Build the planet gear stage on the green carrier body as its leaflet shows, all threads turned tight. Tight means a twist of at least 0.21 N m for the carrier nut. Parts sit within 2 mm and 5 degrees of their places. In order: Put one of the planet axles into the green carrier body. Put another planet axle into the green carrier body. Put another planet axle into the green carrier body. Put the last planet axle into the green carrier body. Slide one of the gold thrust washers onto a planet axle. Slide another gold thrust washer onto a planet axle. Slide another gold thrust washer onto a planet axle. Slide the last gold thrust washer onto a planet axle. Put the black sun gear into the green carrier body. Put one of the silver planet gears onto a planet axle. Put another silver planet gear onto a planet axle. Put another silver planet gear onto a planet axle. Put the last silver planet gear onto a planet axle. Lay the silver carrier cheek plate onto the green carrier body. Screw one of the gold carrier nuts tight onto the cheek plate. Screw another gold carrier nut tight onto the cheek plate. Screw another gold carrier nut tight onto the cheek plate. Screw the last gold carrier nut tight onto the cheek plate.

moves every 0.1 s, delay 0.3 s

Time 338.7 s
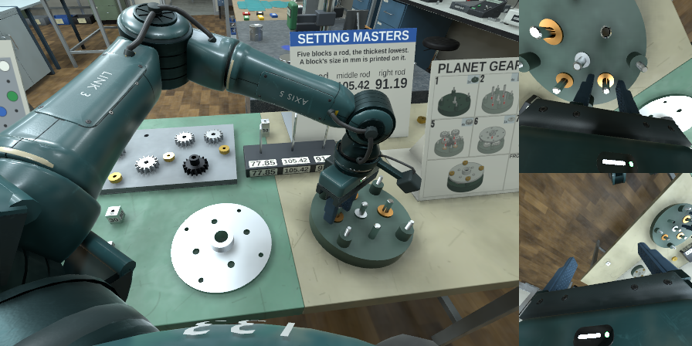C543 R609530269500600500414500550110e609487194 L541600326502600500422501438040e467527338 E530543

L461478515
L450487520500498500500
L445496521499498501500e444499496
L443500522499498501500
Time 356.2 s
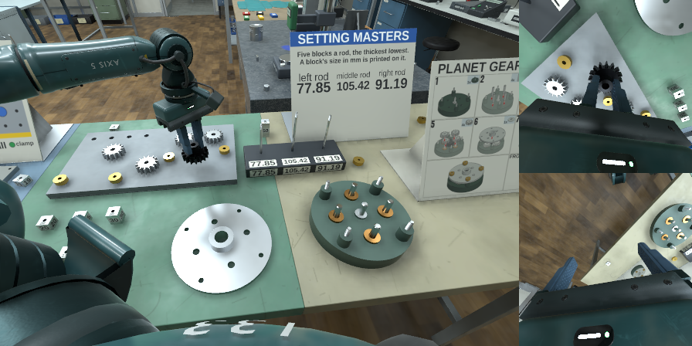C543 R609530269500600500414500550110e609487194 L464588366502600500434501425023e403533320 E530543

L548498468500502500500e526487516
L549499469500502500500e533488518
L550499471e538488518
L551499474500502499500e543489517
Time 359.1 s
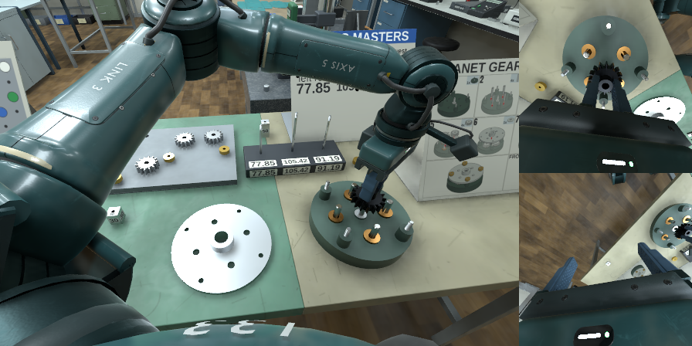C543 R609531269500600500414500550110e609487194 L553588327502600500426501433023e478522334 E530543

L500505500
L500505500
L500505500
L500504500
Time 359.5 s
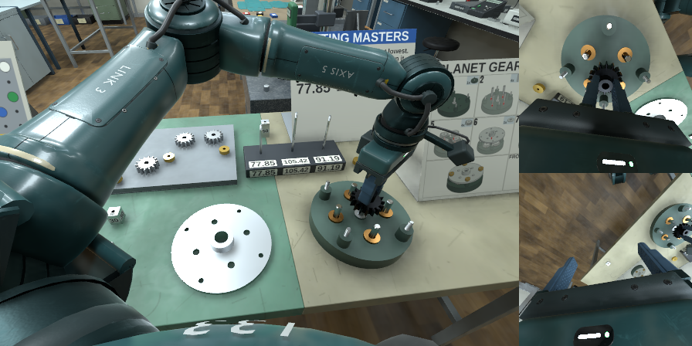C543 R609531269500600500414500550110e609487194 L554590328502600499426501433023e478523334 E530543

L500504500
L500504500
L500504500
L501504500
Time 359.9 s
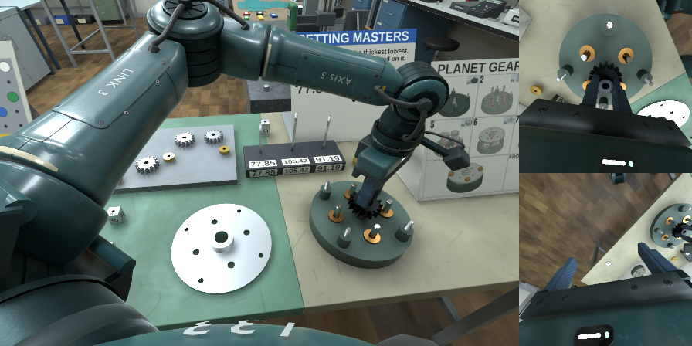C543 R609531269500600500414500550110e609487194 L553592328502600499426501433023e479525334 E530543

L501504500
L500505500
L500505500
L500505500
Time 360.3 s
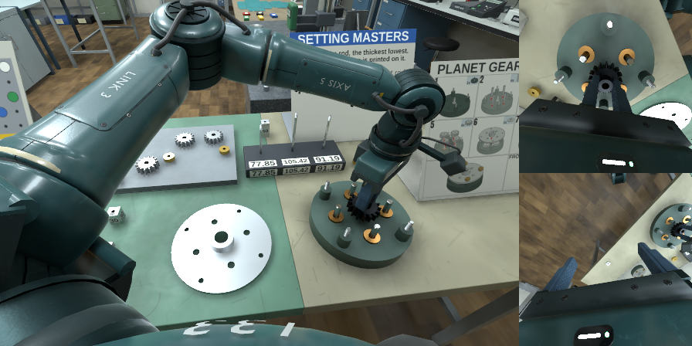C543 R609530269500600500414500550110e609487194 L554595328501600499426501433023e479526334 E530543

L501503500
hold
hold
hold
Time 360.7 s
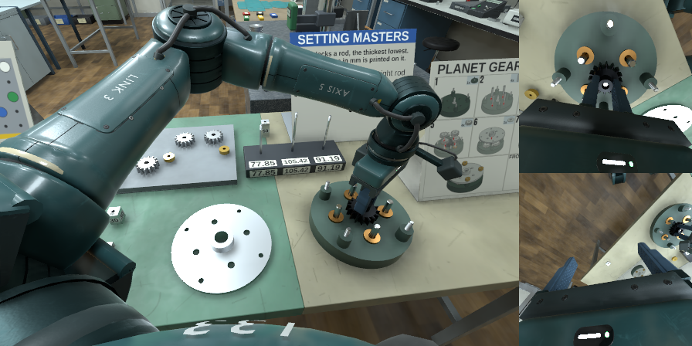C543 R609531269500600500414500550110e609487194 L553597328502600499426501433023e479527335 E530543

L500499500
hold
hold
hold
L501500500500500500511
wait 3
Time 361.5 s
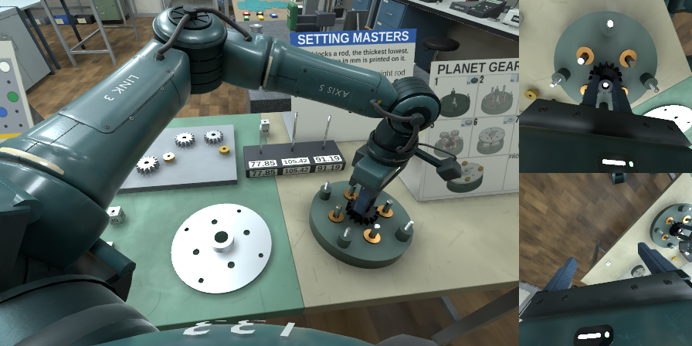C543 R609530269500600500414500550110e609487194 L554597328502600499426501433023e479527335 E530543

L499497500
L499487500
L493478501
L478475502
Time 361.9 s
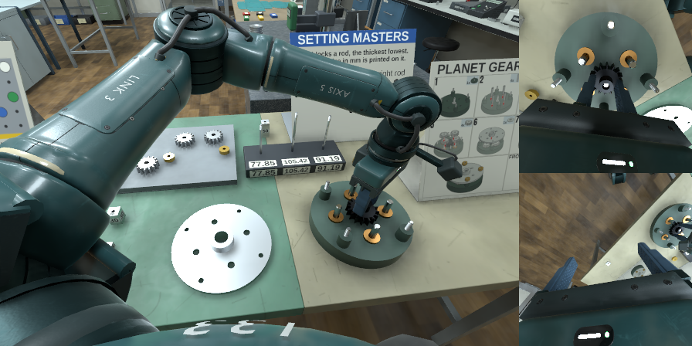C543 R609531269500600500414500550110e609487194 L554597328502600499426501433034e479527335 E530543

L461479503
L448488505
L442496506500500500534
L440500506
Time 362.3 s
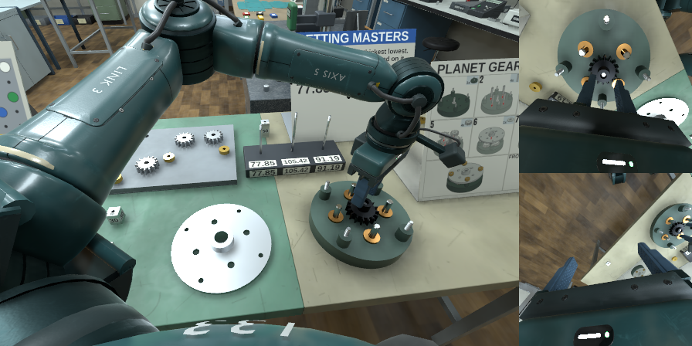C543 R609531269500600500414500550110e609487194 L550590328502600500426501433034e474523335 E530543

L440501506e441499496
L440501508
L441500510
L442500515499500501500
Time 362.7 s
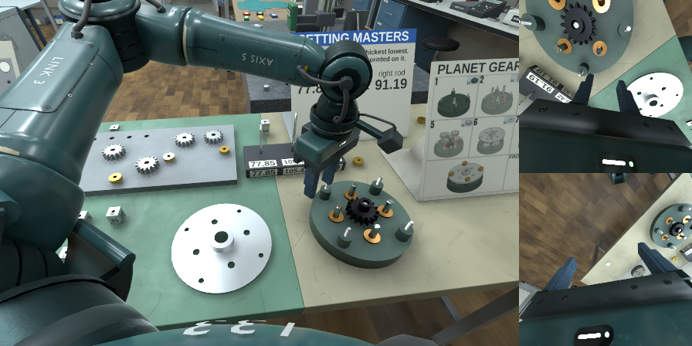C543 R609531269500600500414500550110e609487194 L526586330502600500426502433046e451522338 E530543

L444501520
L446501526
L449501531
L453500537e470510481
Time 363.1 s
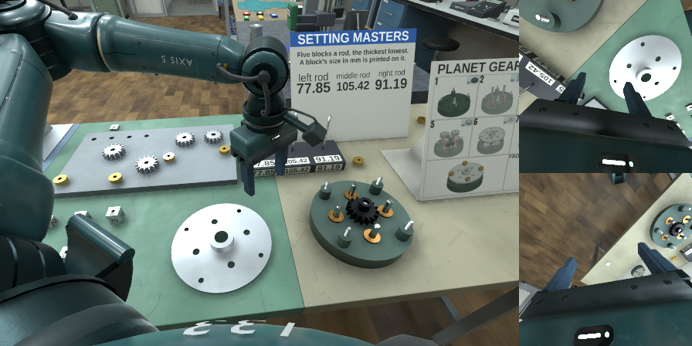C543 R609530269500600500414500550110e609487194 L501586335502600500426502433068e425524332 E530543

L457501541e479506485
L461500545
L465500548
L468500551
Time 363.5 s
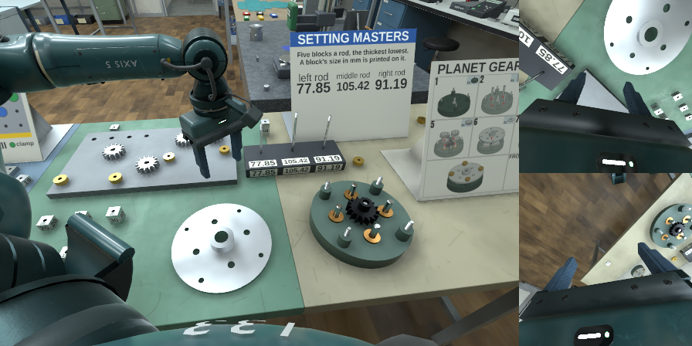C543 R609530269500600500414500550110e609487194 L480586348502600499426501433068e407530323 E530543

L470501552
L471502552
L472504550
L475507545e518497513
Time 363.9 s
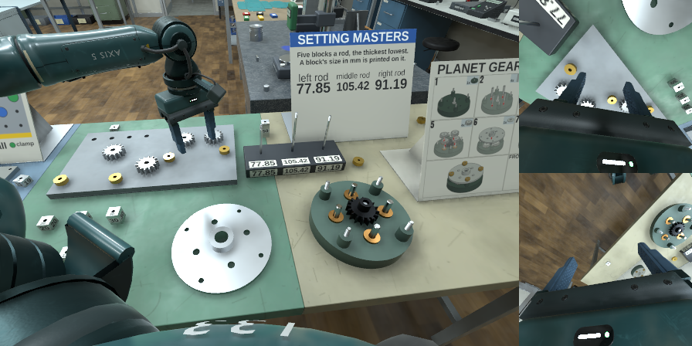C543 R609530269500600500414500550110e609487194 L464586368502600499426501433068e404532321 E530543

L481512537e518498512
L488517526
L494518514
L498511506
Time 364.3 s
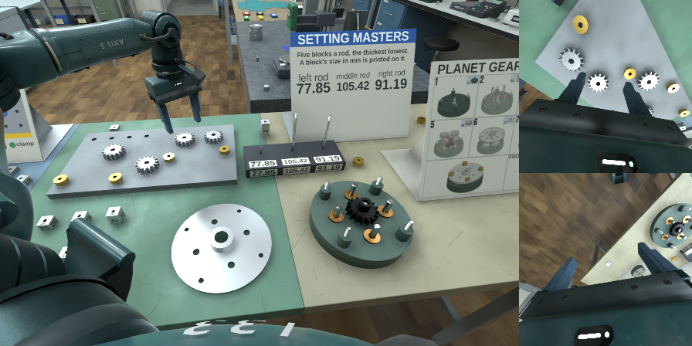C543 R609530269500600500414500550110e609487194 L452588388502600499426501433068e410531325 E530543

hold
hold
L500500500500500500500
L500500500
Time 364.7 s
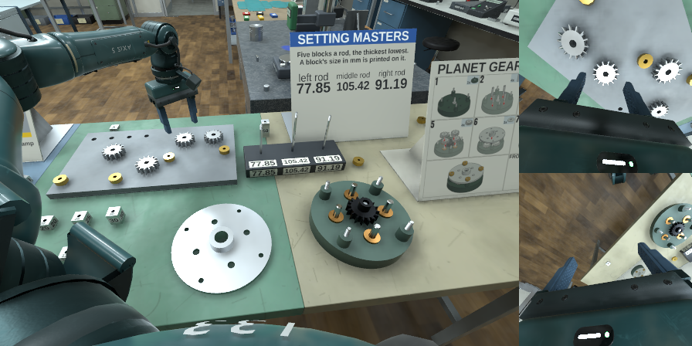C543 R609530269500600500414500550110e609487194 L448594396501600500426501433068e414533328 E530543

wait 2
L500512500500499500500
L499524500
L499528500500499500500
L500523500
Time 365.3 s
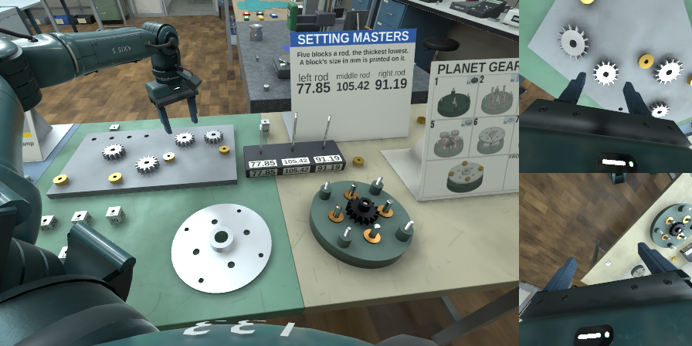C543 R609530269500600500414500550110e609487194 L448594396501600500426501433068e414533328 E530543

L500514499
L500505499500500500475
L500500500
hold
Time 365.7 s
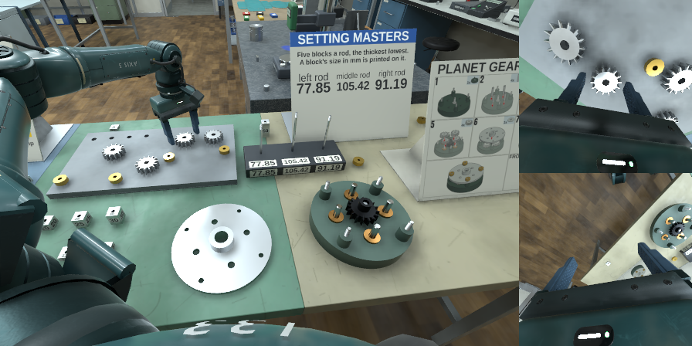C543 R609530269500600500414500550110e609487194 L448604396501600500427501432068e415536329 E530543

hold
hold
hold
L500498500
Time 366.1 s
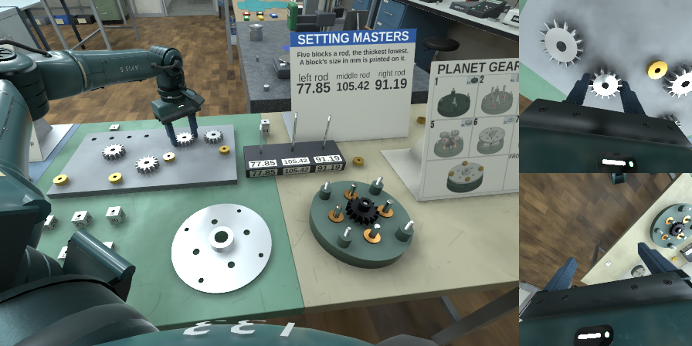C543 R609530269500600500414500550110e609487194 L448606396501600500427501432054e415536329 E530543

L500488500
L501476499
L505463493
L510456484500501500500
L520464469500503500500
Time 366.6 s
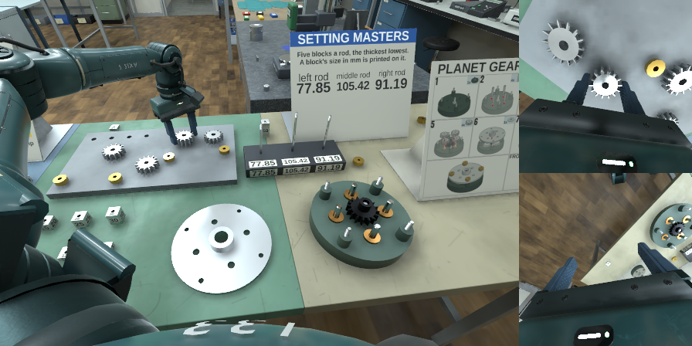C543 R609530269500600500414500550110e609487194 L448603395501600500427501432053e415536329 E530543

L528478456500505500500e484492488
L533491449499506500500
L535497447499506500500
L536500447499506500500
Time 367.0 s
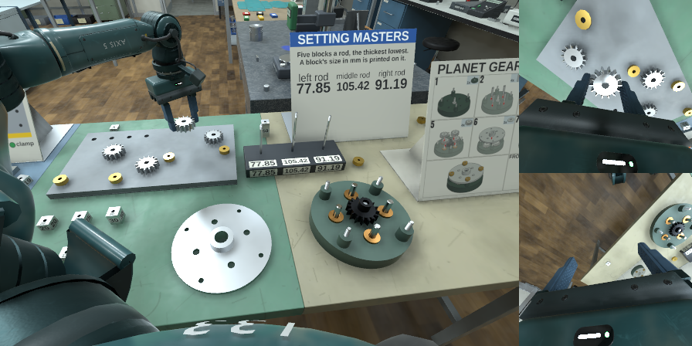C543 R609530269500600500414500550110e609487194 L454588386501600501425501434053e410532325 E530543

L537500449500506500500
L541500452500506500500
L546500456499506500500e519491513
L552500463499506499500e532487519
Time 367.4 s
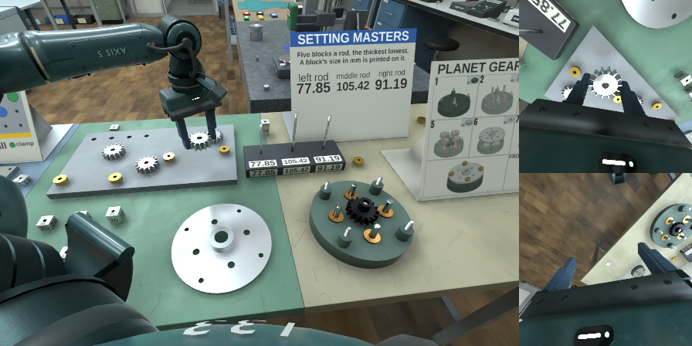C543 R609530269500600500414500550110e609487194 L469586364501600500419501441053e406531322 E530543

L556500469499506499500e542485522
L559500476500506500500e550487523
L561500482500506500500e556489521
L562500489500506499500e559491517
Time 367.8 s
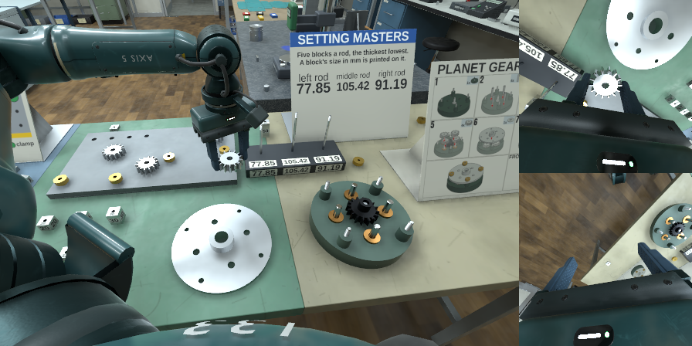C543 R609530269500600500414500550110e609487194 L489586347501600500414501448053e413528327 E530543

L563500495500506499500e561493512
L564499499500506499500
L564500501500506500500
L564500501500505499500
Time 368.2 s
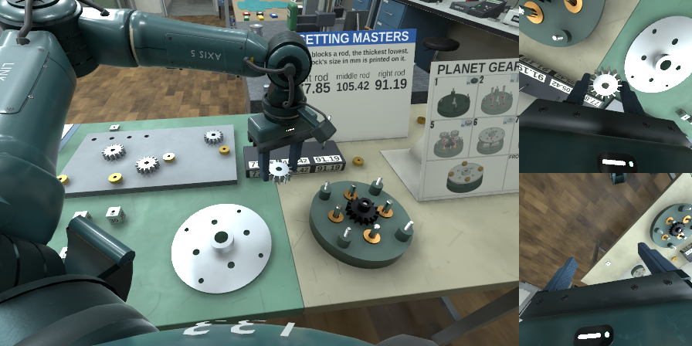C543 R609531269500600500414500550110e609487194 L515586340501600500410501456053e436523336 E530543

L560502501500505499500
L545509501500504499500
L528515501
L513511501501501499500
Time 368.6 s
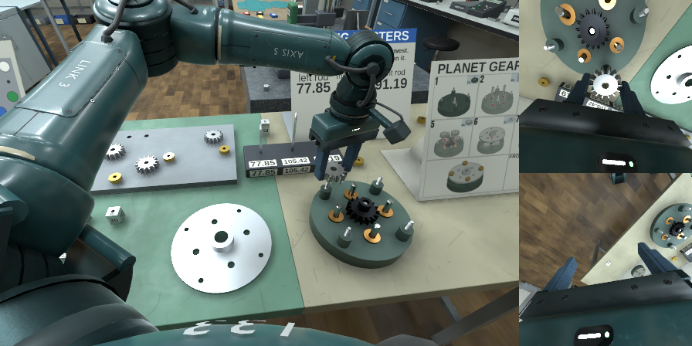C543 R609530269500600500414500550110e609487194 L541586340501600500407501464053e463522337 E530543

hold
L501500500500500500500
hold
hold
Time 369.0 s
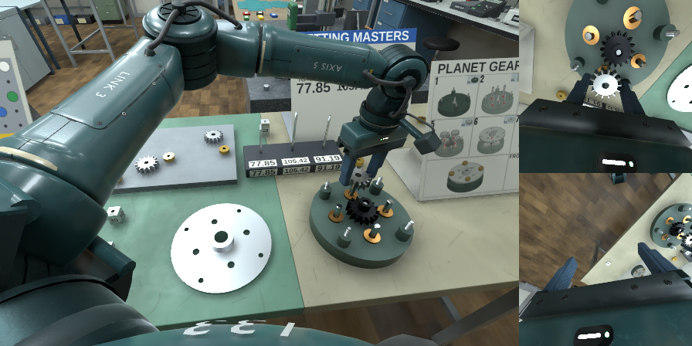C543 R609530269500600500414500550110e609487194 L552590340501600500406501467053e476526335 E530543

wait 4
L500500501
L499502501499500500500
L499504501
L500505501
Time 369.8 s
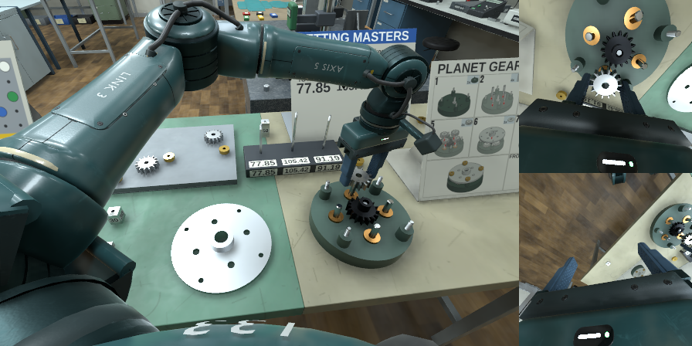C543 R609530269500600500414500550110e609487194 L552591340501600500406501467053e477526335 E530543

L500505500
L500505499
L500505500
L500505500
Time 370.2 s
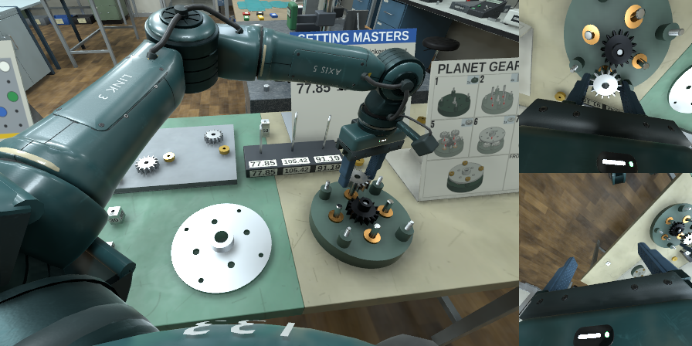C543 R609530269500600500414500550110e609487194 L552592341501600499406501466053e477527335 E530543

L500505500
L500505500
L500505500
L500505500
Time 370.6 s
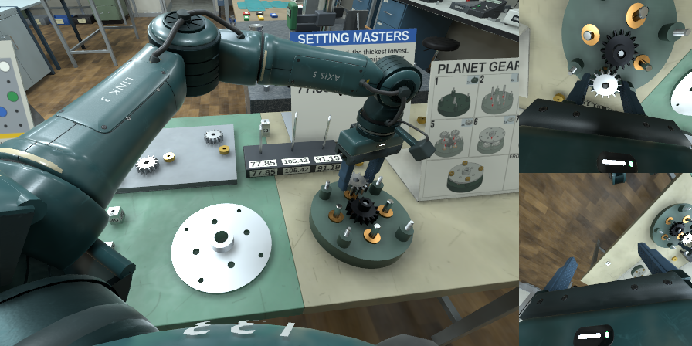C543 R609530269500600500414500550110e609487194 L552595341501600499406501466053e477529336 E530543

L500505500
L500505500
L500505499
L500505499
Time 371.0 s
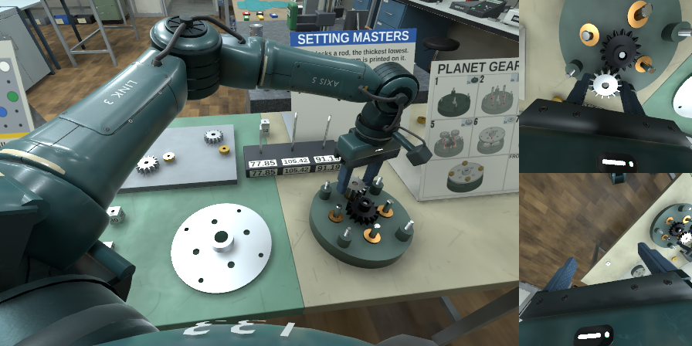C543 R609530269500600500414500550110e609487194 L552597341501600499406501466053e477530336 E530543

L500505500
L500505500
L500503500
hold
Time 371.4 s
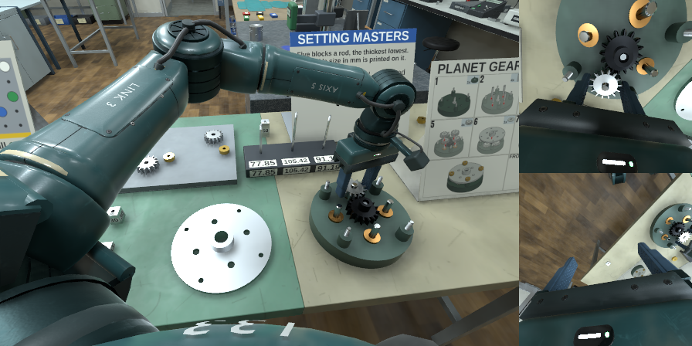C543 R609530269500600500414500550110e609487194 L552600341501600499406501467053e477531336 E530543

hold
L500502500500500500510
L500502500500500500508
hold
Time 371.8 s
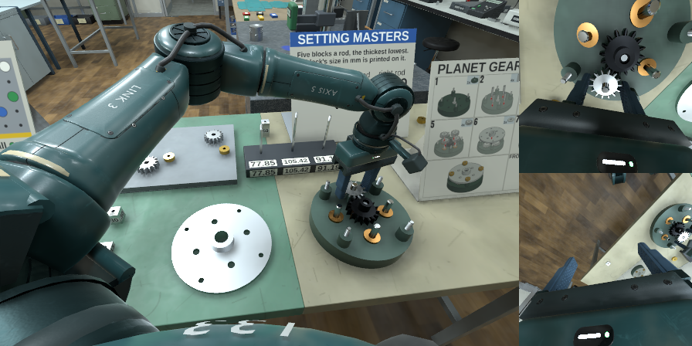C543 R609530269500600500414500550110e609487194 L552601341501600499406501466053e477532336 E530543

hold
L500495500
L500488500e499490499
L500481500
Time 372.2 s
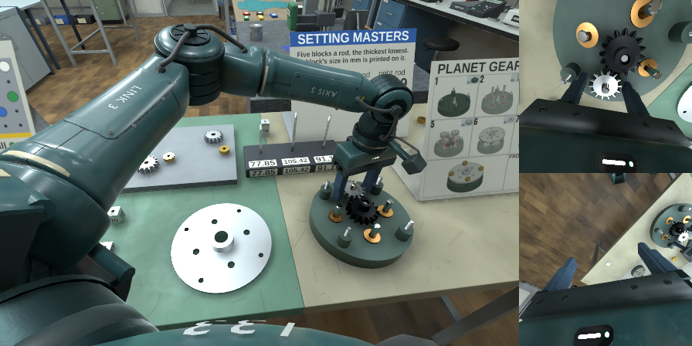C543 R609530269500600500414500550110e609487194 L552601341501600499406501466063e477532336 E530543

L500476499
L490475500
L473475502500501500500
L456481504500502500500
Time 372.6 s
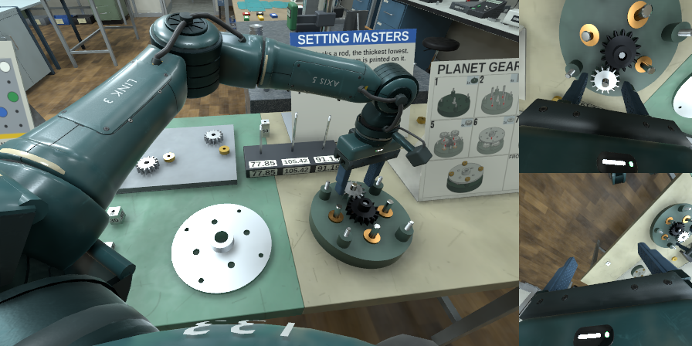C543 R609530269500600500414500550110e609487194 L552596341501600499406501466061e477529336 E530543

L446490504500503500500
L441497504500503500506
L439500504500503500500
L438500504499503501500e441501494
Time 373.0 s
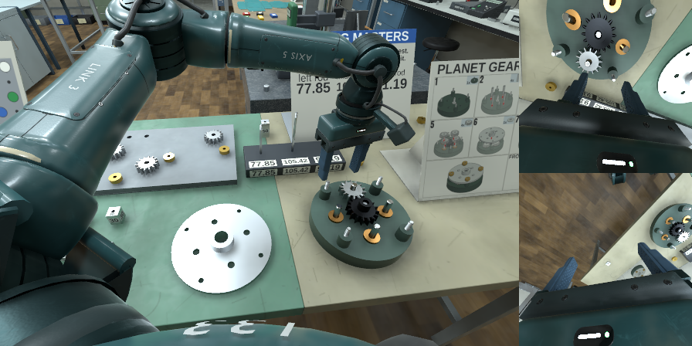C543 R609530269500600500414500550110e609487194 L539587341502600499405501468061e466524337 E530543

L438500506499504501500e441502489
L439501507500504501500e443506485
L439501509500503501500e444510481
L440501511499503500500e447512477
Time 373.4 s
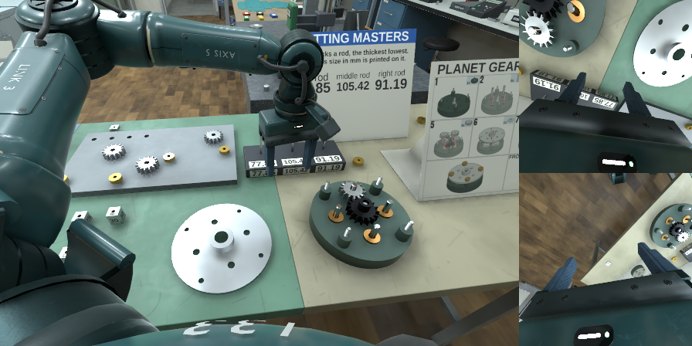C543 R609531269500600500414500550110e609487194 L513586343502600499404502473067e440524337 E530543

L441500514499503500500e450514474
L441501516500503501500e457514473
L441500517500503501500
L442500519500503501500
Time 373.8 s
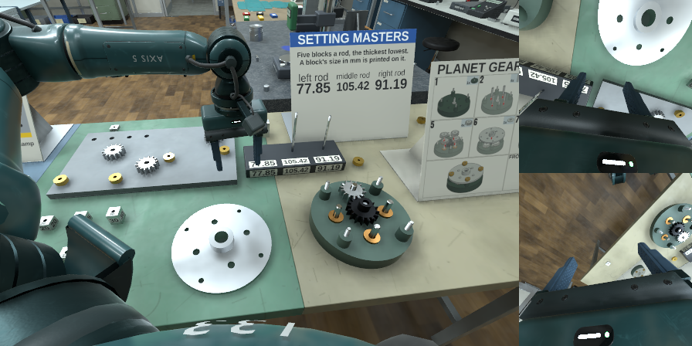C543 R609530269500600500414500550110e609487194 L487586348502600499402502478067e416527329 E530543

L443500521500503501500
L443501523500504501500
L443502522500504500500
L447504521500503500500
